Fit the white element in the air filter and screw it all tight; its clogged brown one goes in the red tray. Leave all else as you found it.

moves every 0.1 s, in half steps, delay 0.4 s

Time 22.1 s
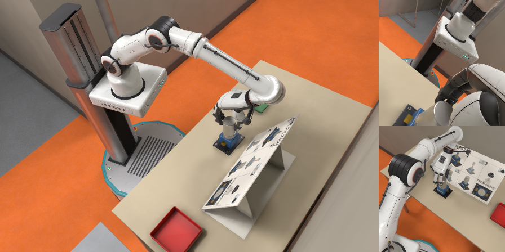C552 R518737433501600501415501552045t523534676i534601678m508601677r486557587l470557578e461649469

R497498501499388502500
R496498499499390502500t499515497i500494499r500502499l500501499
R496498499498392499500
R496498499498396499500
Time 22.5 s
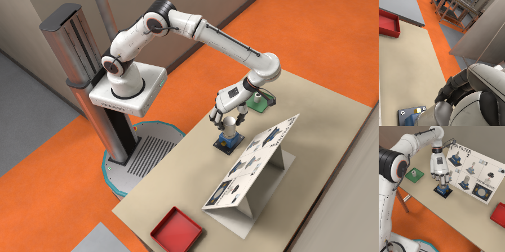C552 R518737433501600501406501465045t522534677i533600678m508601677r486558581l469558574e455636485

R496498499498402499500r500502499
R494498498499402497500
R494498498501402498500
R494498498501410498500
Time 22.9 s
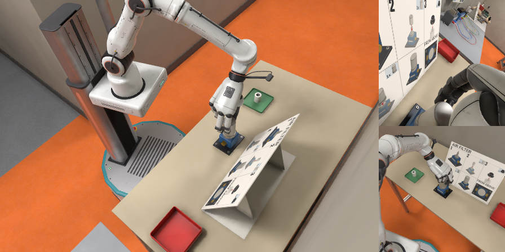C552 R518737434500600501453501412045t522533677i534600678m508600677r486560580l469560572e442625492

R494498498499446497500
R495498497501480496500
hold
hold
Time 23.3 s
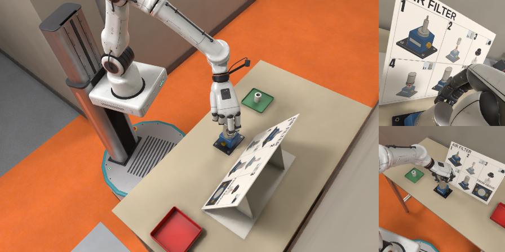C552 R518737434499600500525501403045t522533677i534599678m508600677r486561579l469560572e425617495

R497500498498504499500t499512497i499496499m500496499
Rt500504499i500499500m500499500
R497500498500504500500t500499500i500501500m500501500
R497500498500510500500t500499500i500501500m500501500
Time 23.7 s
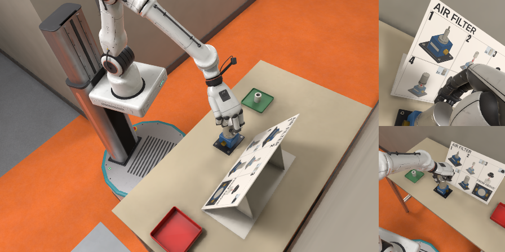C552 R518737434500600500548500412045t523533677i534600678m508600677r486561579l469560572e419616496

R498500499500542500500t500499500i500502500m500502500
R500498500500576500500t500498500i500503500m500503500
R503498499499594502500t500496500i500504500m500503500
R500498500499600502500m500501500
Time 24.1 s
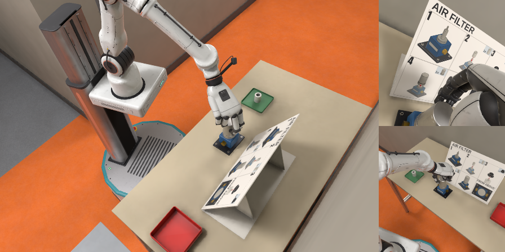C552 R518737434500600500546500411047t523532677i534601678m508601677r486561579l469560572e420616496

R500500500499600502500r500500501l500500501
R500500500499602502500t499499500m500501500r500500504l500499502
R502502501501602503500t499500500r500497508l501497507
R502502501502606504500i499500500m500501501r500495507l502495507
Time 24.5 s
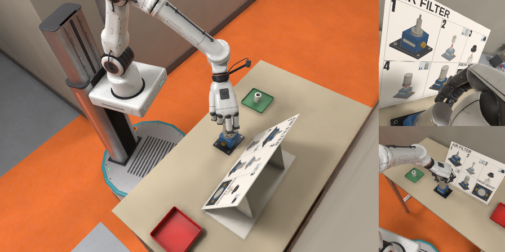C552 R518737433501600500491500400055t522528677i534605678m508604677r486561579l469560572e433621494

R500502500502610504500r500497507l501498507
R498502499502608501500r500499506l500501504
R498502499500608500500r500500503l500501504
R498502499503610499500r500500503
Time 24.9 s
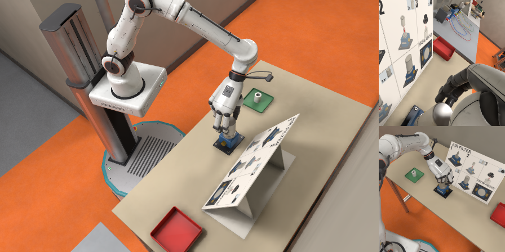C552 R518737433501600499432500427057t522527677i534605678m508605677r486560584l469558575e447629490

R498502499503606499500
R497500498501606498500l501499501
R497498498501602498500
R495498497502598497500
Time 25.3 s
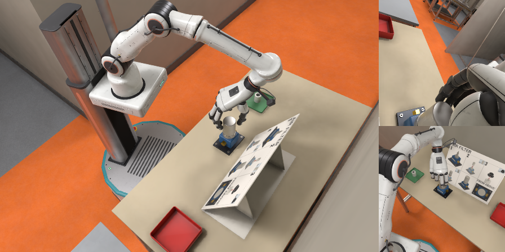C552 R518737433500600499401500511057t522527677i533606678m508605678r486557592l469556583e462647475

R497498498502588497500t500503500i500497500m500497500
R496496499502558497500t500509500i500492500m500495500
R497496501502522497500t500506500i500495500m500495500
R499498502501502496500t500504500i500495500m501495500
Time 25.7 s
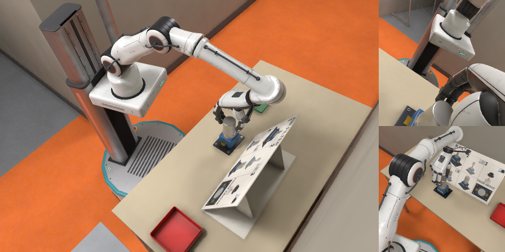C552 R518737433499600499431500572057t522527677i533606678m508605678r486557594l470555585e460650467

R500498500501486496500i500498499m500498499
R500498500501454498500t500509498i499495499m500496498r500501497l500501497
R500498500500422500500t500515496i499492498m500494497r500500496l501500496
R500498500500406500500t500516496i499491498m500492497r500500496l501501496
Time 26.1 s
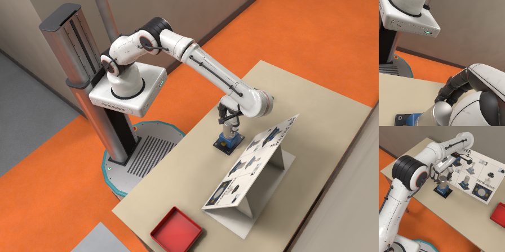C552 R518737433499600500468500595047t521532677i534601678m508601678r486557594l470555585e455647463

R499498502500398500500i499490498m500492498r499500496l501501496
R499498502499394502500r499500496l501501496
R499498502496392502500t501515497r500501496l500501497
R499496502496390502500r500501496l500500497
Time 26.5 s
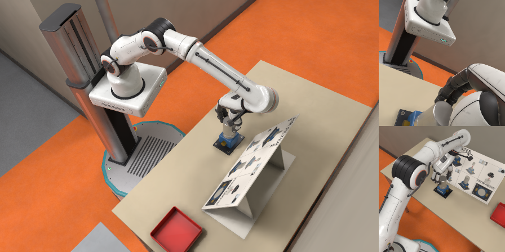C552 R518737433501600500440500580045t522534676i534600678m509601678r486557591l470556582e458649465

R499496502499388502500i499492499r500501496l500501497
R498498499499390502500
R497496501497392501500r500501497l500501497
R497496501498392499500
